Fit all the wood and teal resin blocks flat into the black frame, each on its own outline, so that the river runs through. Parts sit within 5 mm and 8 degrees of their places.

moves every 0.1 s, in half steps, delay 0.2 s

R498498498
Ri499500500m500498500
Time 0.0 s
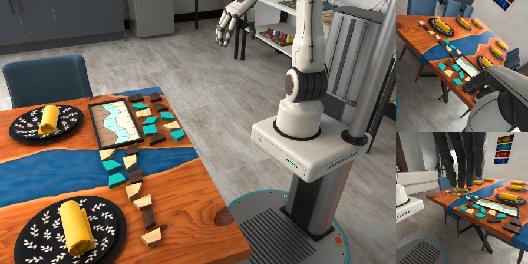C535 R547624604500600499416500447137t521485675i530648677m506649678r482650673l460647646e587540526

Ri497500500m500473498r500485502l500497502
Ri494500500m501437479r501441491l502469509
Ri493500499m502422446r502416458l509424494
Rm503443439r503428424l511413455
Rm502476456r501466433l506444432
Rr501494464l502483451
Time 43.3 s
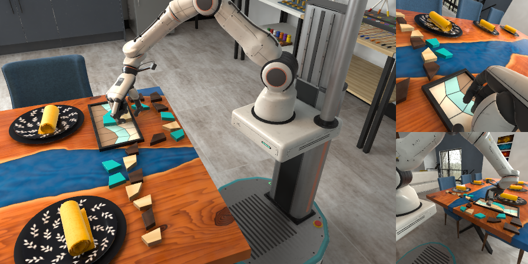C535 R438691540520597490455501411029t523531655i523602657m509562605r486557593l469556584e512567548

R605500462501424496500
R605500462501422496500
R605504462499422494500
R604506464500422492500
R598506467499430494500
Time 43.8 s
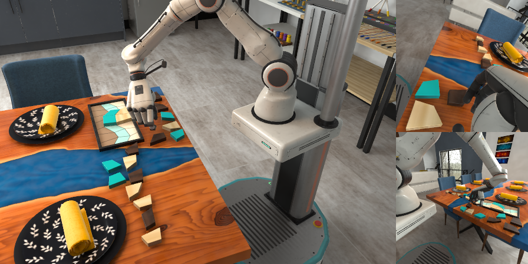C535 R463691533522597506518502402029t523531655i523602657m509562605r486557594l469555584e513562540

R584508472499438494500
R562514479499456496500
R538518486499474496500
R520512494500486498500
hold
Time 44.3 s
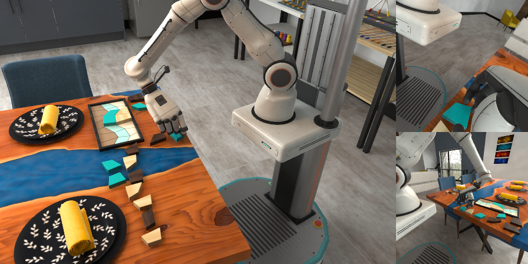C535 R481694527519597516562500422029t523531655i523602657m509562605r486557594l469555584e515559530

hold
hold
R504502499t500501501i500499500l501500500
R504508499t500503500i500497499m500500498r500500499l501500499
R504512499t500501501i500499500m499500500r500501500l501500500
R502512500t500503499i500497499m500500498r500500498l500500499
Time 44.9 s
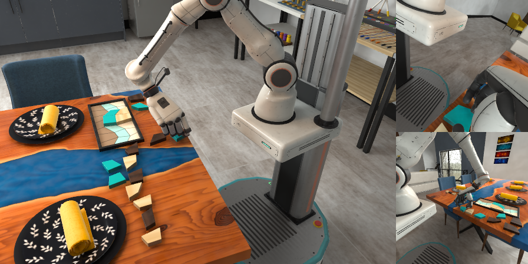C535 R483695527519597517564500423029t523532656i523601657m509562605r486557594l470555584e515559530

R502508500t500500499i500501500m500500501r500500501l500500501
R500502500498500500500
Ri500501500
R502498500500500500500
Rt501504500i500497500
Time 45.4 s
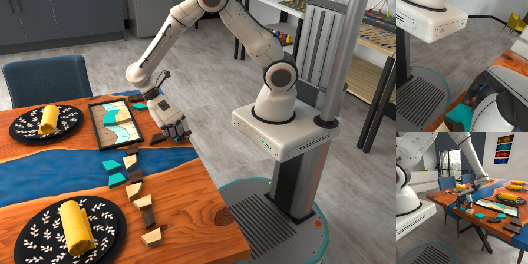C535 R483698527520597516564499423027t523534655i523600656m509562605r486557594l470555585e513560530

Rt501506500i501495500
Rt501506500
Ri501495500
Rt500500499i500498499r500500499
Rt500503498i500495498m500500497r500501496l501501497
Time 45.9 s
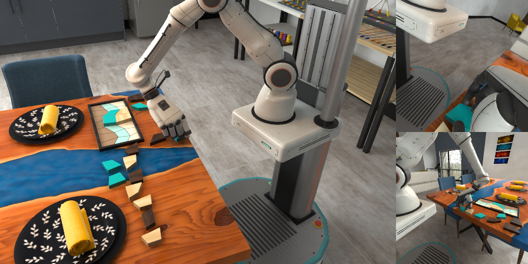C535 R483698527520597516564500423022t524537655i524597657m509562605r486557594l470555585e513560530

Rt500507497i501493497m500499495r500500496l501501496
Rr500500496
Rt500509497i501492497m500500495r500500496l501501496
R502494498m500500496r500500496
R502488498m500500496r500501496l501501497
R500476500t501508497m500500496r500501496l500501497
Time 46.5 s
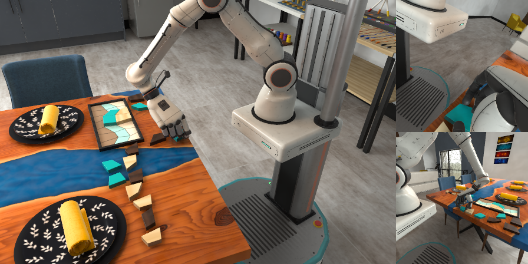C535 R483697527520597516564500423022t524536655i524596657m509562598r486557587l470557579e514560530

R498468502m500500496r500501496l500501497
R490468508500506500500m500500496r499501496l500501497
R478474517500516500500m500501496r499501496l500501497
R454482533500528500500
R432488546500540500500m500502498r500502498l500501498
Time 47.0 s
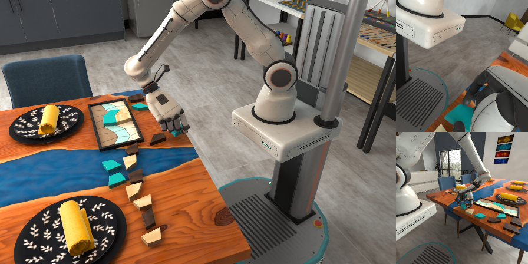C535 R480690528520597515560500420022t524536655i524596657m509562592r486559582l469559574e516558531

R413492558500552500500
R401496566502558500500
R392498572502560502500
R390498569501560504500
R394498568501560504500
